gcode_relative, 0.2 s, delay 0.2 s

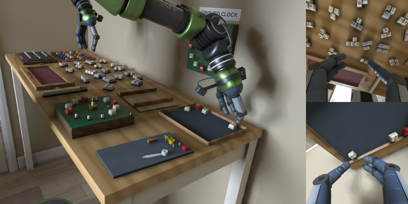R 543 -388 866, 44 -3 -90, 37 92 16, 30, tips 0 -24 145, 12 23 146, -12 23 146. L 377 261 955, 0 -1 -100, 26 -97 1, 50, tips 0 34 145, 12 -34 146, -12 -33 147. Base. Camera -10 -746 1129, 56 74 -37, 81 -58 6

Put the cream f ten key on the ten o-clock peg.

T1 G91 G1 X0.0 Y0.0 Z0.0 A0.0 B0.0 C0.0 S29.9
T2 G91 G1 X0.0 Y0.0 Z0.0 A0.0 B0.0 C0.0 S50.2
